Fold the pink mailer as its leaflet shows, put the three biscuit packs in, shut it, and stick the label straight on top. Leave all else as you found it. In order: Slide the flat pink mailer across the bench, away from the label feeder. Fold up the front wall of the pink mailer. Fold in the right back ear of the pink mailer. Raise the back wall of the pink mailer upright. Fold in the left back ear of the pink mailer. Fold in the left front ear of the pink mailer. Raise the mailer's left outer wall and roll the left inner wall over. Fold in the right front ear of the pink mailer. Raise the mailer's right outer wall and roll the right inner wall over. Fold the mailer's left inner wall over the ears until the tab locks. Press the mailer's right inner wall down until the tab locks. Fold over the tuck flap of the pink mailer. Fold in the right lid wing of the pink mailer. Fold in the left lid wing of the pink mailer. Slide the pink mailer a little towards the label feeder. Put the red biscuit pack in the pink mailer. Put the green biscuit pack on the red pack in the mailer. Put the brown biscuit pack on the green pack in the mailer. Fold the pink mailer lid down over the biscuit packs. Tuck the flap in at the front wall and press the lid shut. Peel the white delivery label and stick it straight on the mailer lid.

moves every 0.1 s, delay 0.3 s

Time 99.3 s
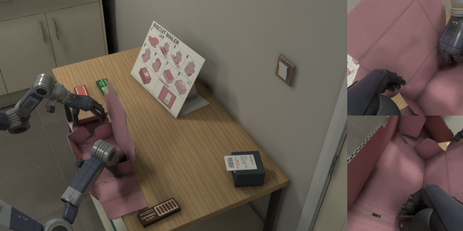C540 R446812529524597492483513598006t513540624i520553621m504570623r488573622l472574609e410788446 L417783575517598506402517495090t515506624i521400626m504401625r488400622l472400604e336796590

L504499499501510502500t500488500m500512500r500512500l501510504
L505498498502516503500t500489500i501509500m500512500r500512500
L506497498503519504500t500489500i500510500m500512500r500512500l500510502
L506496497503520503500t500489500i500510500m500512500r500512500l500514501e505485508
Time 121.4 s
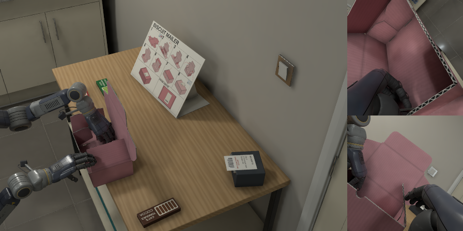C540 R418791517556572540559431541090t515494625i521600626m504599625r487600621l472598605e327824454 L425812579509597524437487576013t514473626i520461612m504430623r488427622l472426609e339793590

Re509501491
Ri501499500e507501493
hold
Re504501497
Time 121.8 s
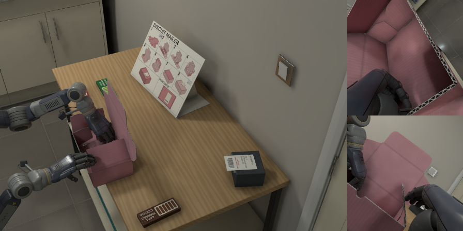C540 R418791517556572540559431541089t515494625i521598625m504599625r487600621l472598605e333825447 L425812579509597524437487576013t514473626i520461612m504430623r488427622l472426609e339793590

Ri501499501
hold
Ri500499501
hold
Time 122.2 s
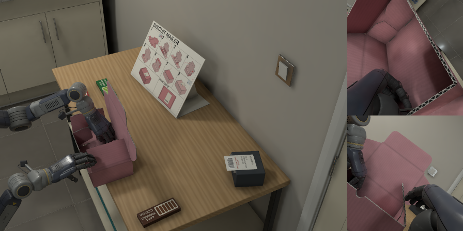C540 R418791517556572540560431541090t515494625i521599625m504599625r487600621l472598605e336826445 L425812579509597524437487576013t514473626i520461612m504430623r488427622l472426609e339793590

R501501501
R505501503i501500500
R509501505499500501500
R513502507
R515502509498501501500
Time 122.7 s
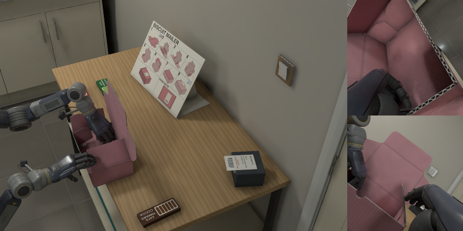C540 R418791517556572540559431541090t515494625i521598626m504599625r487600621l472598605e336826445 L425812579509597524437487576013t514473626i520461612m504430623r488427622l472426609e339793590

R516502509498501502500
R516502510498500503500i500500499
R516503511497500505500
R514504513495500507500
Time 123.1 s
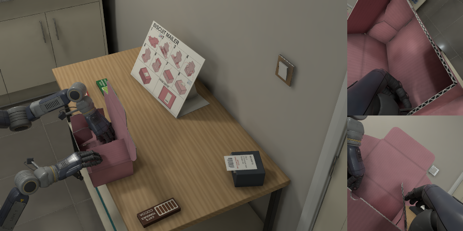C540 R424791520556574538561432542090t515494625i521599626m504599625r487600621l472598605e346826445 L425812579509597524437487576013t514473626i520461612m504430623r488427622l472426609e339793590

R509505515492501510500
R505507516491502513500t500502500
R503508513492502512500t500504500i501499501
R501507509494501509500
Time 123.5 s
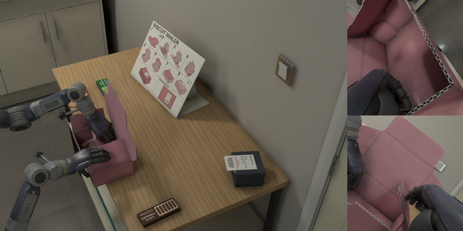C540 R430793525549580533566441545092t515492624i521600625m504599625r487600621l472598605e363824445 L425812579509597524437487576013t514473626i520461612m504430623r488427622l472426609e339793590

R501504505497501505500t501505501
R501502503t502505501
R500502502499500501500
Rt502506501
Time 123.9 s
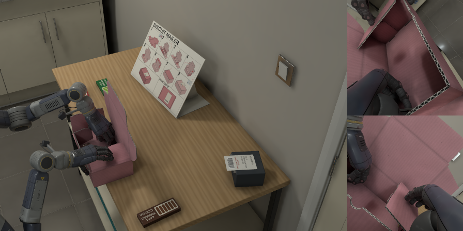C540 R430795528537590524576456549092t514492623i521600625m504599625r487600621l472598605e380818451 L425812579509597524437487576013t514473626i520461612m504430623r488427622l472426609e339793590

hold
hold
Rt501504502
R501502502i501498501
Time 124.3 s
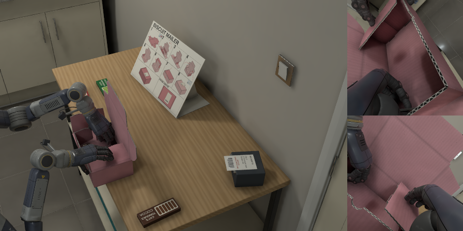C540 R430795529536590523576457549090t515494624i521600625m504599625r487600621l472598605e381817452 L425812579509597524437487576013t514473626i520461612m504430623r488427622l472426609e339793590

R500503506499500502500
R499506511498501504500
R497508515496502506500
R497509517494503509500
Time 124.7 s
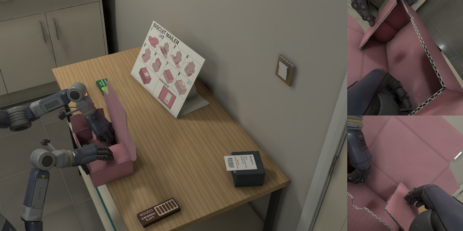C540 R430795529536591522576458548090t515495625i521600626m504599625r487600621l472598605e381817452 L425812579509597524436487576013t514473626i520461612m504430623r488427622l472426609e339793590

R498510518493502512500t502503500i500499500
R499511517492502514500
R500512513491502516500i499501499m501497500
R502513509491502517500t501503500r500498501
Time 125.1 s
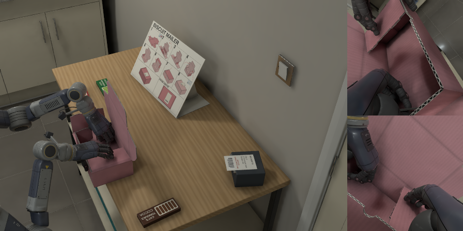C540 R428798535527595515582469548090t515495625i522598626m504601625r487600621l472598605e387813458 L425812579509597524437487576013t514473626i520461612m504430623r488427622l472426609e339793590

R504512503491502516500m500499500
R505511497492502513500i500501500m500501500r500497501
R505511495494502506500
R505510496495501500500r499497501
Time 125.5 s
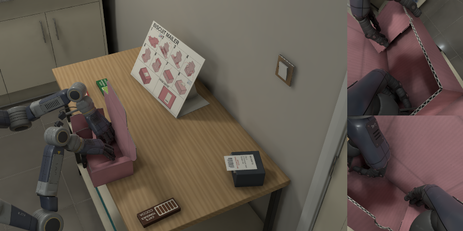C540 R427802539504600502588495548089t515494624i521599625m505599625r488602621l472598605e393805467 L425812579509597524437487576013t514473626i520461612m504430623r488427622l472426609e339793590

R504508497t498506502r499497501
hold
R504505499t498507502
Rt498509502r499498500
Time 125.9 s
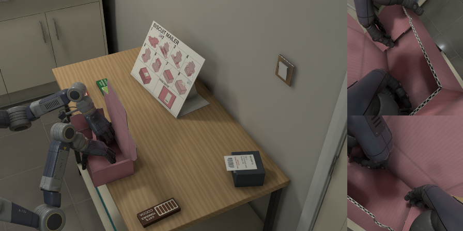C540 R428805537497600494588505547092t517492623i521599625m504599625r488601622l472599605e395803470 L425812579509597524436487576012t514473625i520461612m503429623r488427622l472426609e339793590

Rt498509502l499502499
R503505499500500499500t498506502i500504500m500504500r499502500l499504498
R500505495499499495500t499504501m500505500r499504500l499504498
R496505490499496491500t499503501i500503499r499505500l499505497
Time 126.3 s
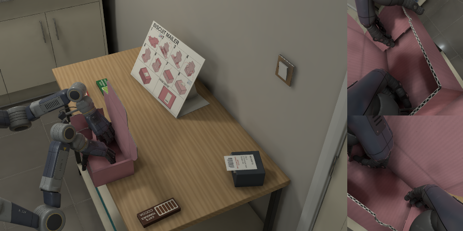C540 R428805537498600493588505547092t515492624i521599625m504599625r488599622l473599605e395803470 L425812579509597524436487576012t514472625i520461612m503429623r488427622l472426609e339793590

R494504486500488491500i500501500r498504500l500502499
R494503483500481493500t500499500e491515471 L498516502
R496502482501478497500t500498499e492512471
R499502483501477500500t501497499e492510474
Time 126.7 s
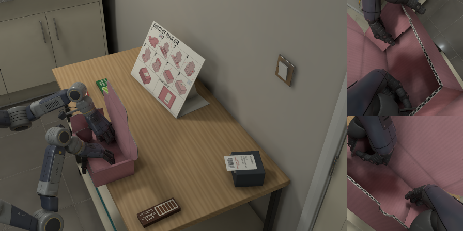C540 R427806534507599492585498552094t514495625i521603625m504604625r488605622l472603603e394805467 L425812579509597524436487576012t514473625i520461612m503430623r488427622l472426609e339793590

R502501485500477502500t501496499
R504501487499477504500r500497501l500499500
R506501488499477505500r500496501
R507501489499478505500l500499501
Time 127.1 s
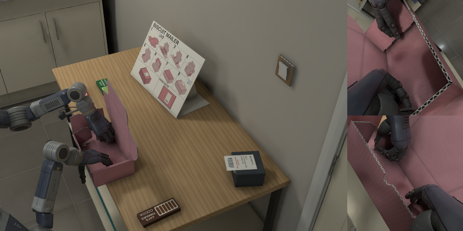C540 R425807527513599497563494577096t514492624i521604625m504604625r487608621l472604602e390811455 L425812579509597524436487576012t514473625i520461612m503430623r488427622l472426609e339793590

R506501492499483504500r500496501l500500501
R504502494499488503500r500496501
R502501497499494502500r500496501
Rr501496500
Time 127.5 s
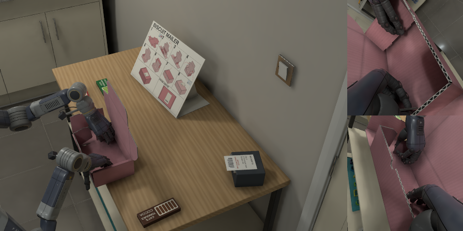C540 R428807522507600499534498594096t515490624i521604625m504604625r487607621l472603603e392810450 L425812579509597524436487576012t514473626i520461612m503430623r488427622l472426609e339793590

R501501500l499501499
Rl499502499
Rr500497501
R501501500500499500500t500503501i500495501m500495501l499499500
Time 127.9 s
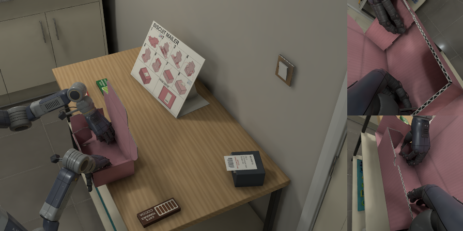C540 R428807521505600499526500597096t515490624i521604625m504604625r487605621l472602604e393809449 L425812579509597524436487576012t514473626i520461612m503430623r488427622l472426609e339793590

R505501497500489503500t500504501i500494501r500498501l500499500
R510501494500478506500t500506501i500495500m500495500r500499500l500502499
R513500496500473508500i500496499m500496499
R514501500500473509500t500503500i500496500m500496500
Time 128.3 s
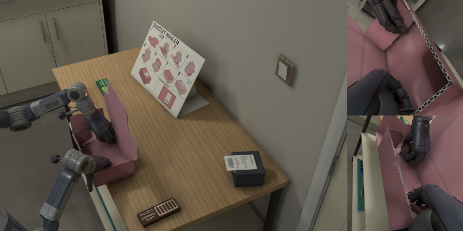C540 R428807521505600499523500597095t515491624i521601626m504602626r488604621l472602603e393809449 L425812579509597524436487576012t514473625i520461612m503430623r488427622l472426609e339793590

R513501504499475510500t500503499i500495500m499501500
R510501507498478511500i500494500
R505502513497483511500t500504500
R502503518496488510500t500506500i500501500
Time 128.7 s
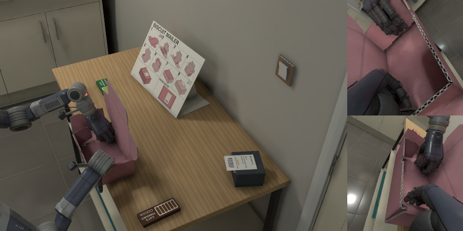C540 R434807519493600498483500599084t515497625i521594625m505598625r488603621l472605602e401801450 L425812579509597524436487576012t514473626i520461612m503430623r488427622l472426609e339793590

R500502513497493506500t500506500
Rt500505500
Rt500505500
Rt500505500
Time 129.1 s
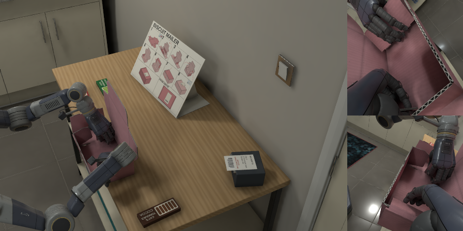C540 R435808525478597491460500592078t515503624i521592625m504599625r488603621l472605602e409789459 L425812579509597524436487576012t514473626i520461612m503430623r488427622l472426609e339793590

Rt500505500
Rt500505500
Rt500505500
Rt500504500
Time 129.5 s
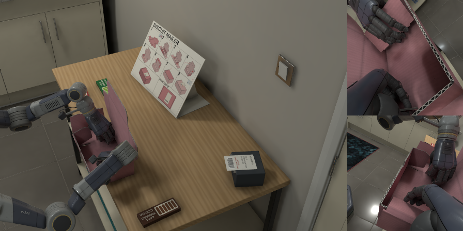C540 R435808525478597490459500591073t515509624i521594625m504599625r488603621l472605602e409788460 L425812579509597524436487576012t514473626i520461612m503430623r488427622l472426609e339793590

Rt500504500
Rt500504500
hold
Rt499503500
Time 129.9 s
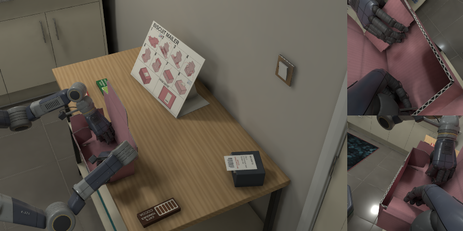C540 R435808525478597490459500591067t516515624i521594625m504599625r488603621l472605602e409788460 L425812579509597524436487576012t514473626i520461612m503430623r488427622l472426609e339793590

hold
R500500501t500499500i500498500r500499500
Rt501513498i500490501m500495500r500497501l500499500
R500499501t502528493i499482501m501491501r500495501l500499501
Rt504537487i499478500m501489500r500494501l500499501
R500498502t503534487
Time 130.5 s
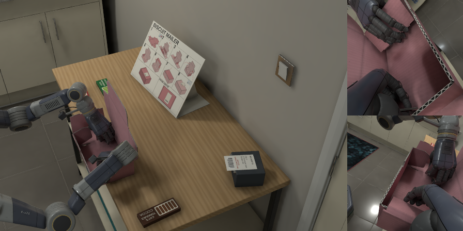C540 R435808525478597490460500591064t515518624i521594625m504599625r488603621l472604602e409788460 L425812579509597524436487576012t514473626i520461612m503430623r488427622l472426609e339793590

R500497503t503536485i500483496m500488498r500496500
R500497503t501533486i500484496m500488498l500498501
R500497502i500484496m500489499r500497500l500498501 L498516500
R500497502t501528488i500483496m500493499r500497500l500497501
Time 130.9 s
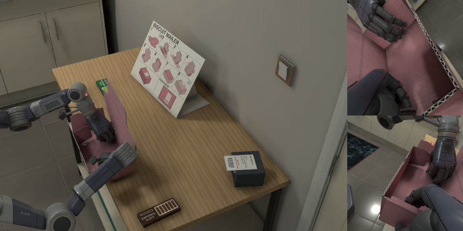C540 R435808523478597490460501592036t518532622i520577626m504588625r488597622l472603603e409788460 L425812579509597525436486576013t513474626i520461612m504432622r488427622l472426609e339793590

R500497503i500482495m500495499r500496500l500497501
R500497502t500526488i500481495m500496499l499497502 L497517500
R501498501t500527487m500496499r500496500l499496502
R501498500i500481495m500496499r500496500
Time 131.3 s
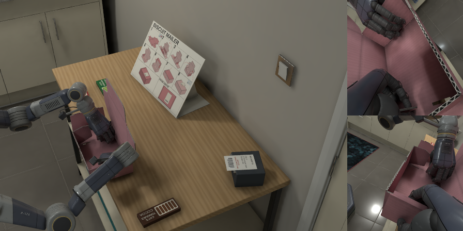C540 R436807522478597490460501592018t518541621i521572625m504575624r488592622l473597606e409788459 L425812579509597524436487576012t512474626i520461612m504433622r488427622l472426609e339793590

R501498500i499481494m500495499r500496499l500499501
R501499500t500524488i499480494r500496499l500498501
R501499500i499479494m500494499r500495499l500497501
Rr500495500
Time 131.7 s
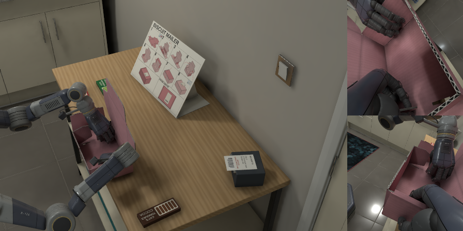C540 R436806521478597490460501592013t517544621i521572625m504574623r488587622l472592608e410788459 L425812579509597524436487576012t512474626i520461612m504433622r488427622l472426609e339793590

Rt500523488i500478494r500495500
Rm500493498r500495500l500499500
Rr500495500
R501498501t499523488r500495500l500499500
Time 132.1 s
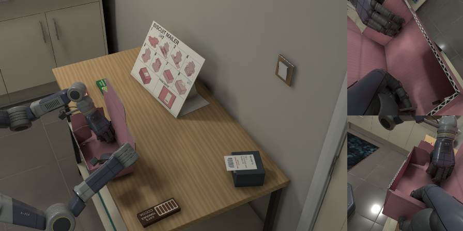C540 R436806521478597490459500591013t517545621i520572625m504574624r488581621l472589609e410788458 L425812579509597524436487576012t512474626i520461612m504433622r488427622l472426609e339793590

R501497501i500478493r500495500l500498500
Rr500495499
hold
hold
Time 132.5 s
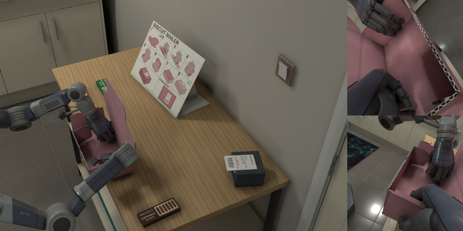C540 R437806521478597490460500591012t517545621i521572625m504573624r488575621l473587609e410788458 L425812579509597524436487576012t512474626i520461612m504433622r488427622l472426609e339793590

R500498500i499477493m500492498r500496500l500499500
hold
R501498500
hold
Rt499523488r500496499l500499500
